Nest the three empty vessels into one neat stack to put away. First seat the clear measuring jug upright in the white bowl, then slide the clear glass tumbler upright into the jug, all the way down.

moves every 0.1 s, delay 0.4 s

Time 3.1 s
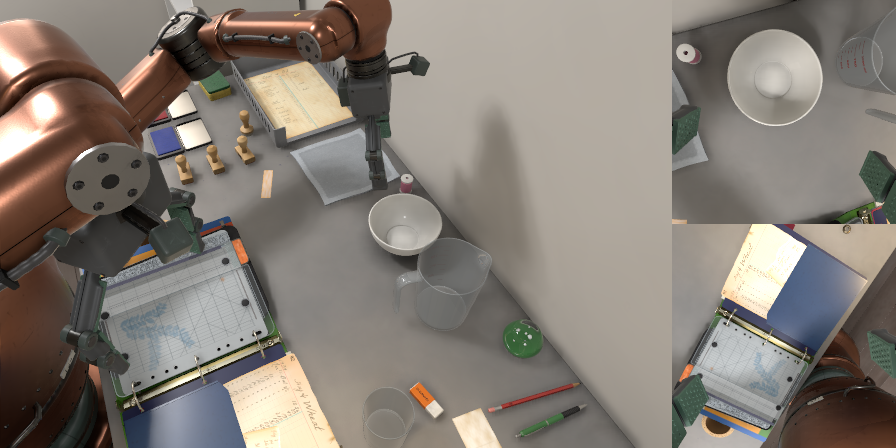C551 R452618320500600500467500406138e394575258 L521661414519598489488491401138e435630462

L503493460501505494500e513496484
L502494469501504495500e510496487
L501496478e506495491
L501497487e503497495
L499497494500501499500e501498498
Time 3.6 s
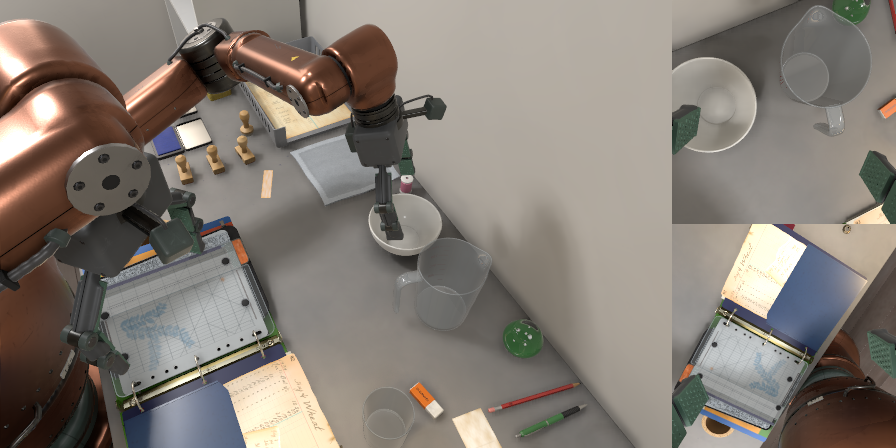C551 R452618320500600500467500406138e394574258 L526660389529595491477498403138e446629452

L499499498e500500500
Le499500501
hold
hold
L506505498500499500500
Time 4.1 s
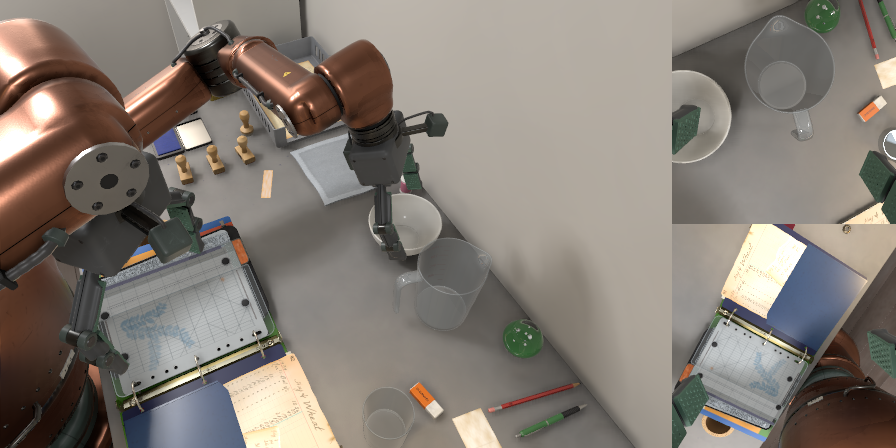C551 R452617320500600500467500406138e394574258 L527658380532594491474500404138e449627448

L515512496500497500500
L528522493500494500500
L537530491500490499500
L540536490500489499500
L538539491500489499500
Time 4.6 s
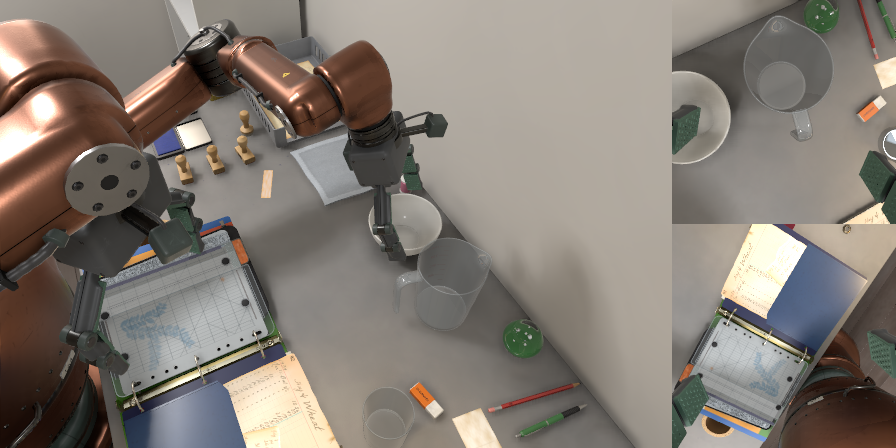C551 R452618320500600500467500406138e394575258 L527658380533594491473500404138e449627448

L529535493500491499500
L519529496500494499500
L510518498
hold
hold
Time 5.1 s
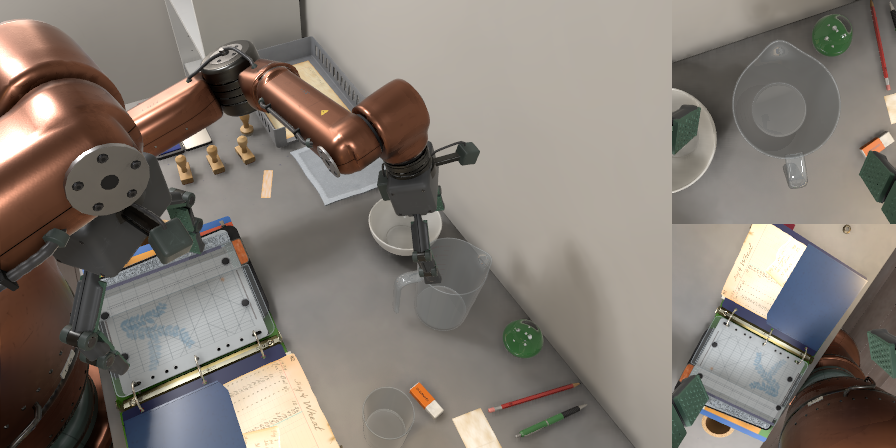C551 R452618320500600500467500406138e394575258 L541670377533594495485500401138e457633440

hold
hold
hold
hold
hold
